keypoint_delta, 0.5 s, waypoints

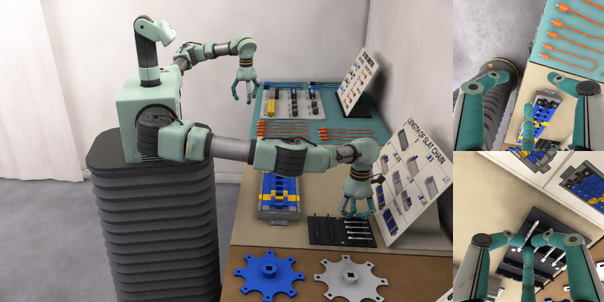R 387 784 1038, 0 100 0, -13 0 -99, 12, tips 0 -14 132, 12 7 132, -12 7 133. L 68 593 1681, 0 100 0, 77 0 63, 72, tips 0 44 146, 38 -22 147, -38 -22 146. Base. Camera 807, -2 45 89, 100 4 0

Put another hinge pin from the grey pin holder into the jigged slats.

R500513500500499505499499496t500501500i501500500m500500500 L500500500504500503497500497t500500500i500500500m501500500 B500500500
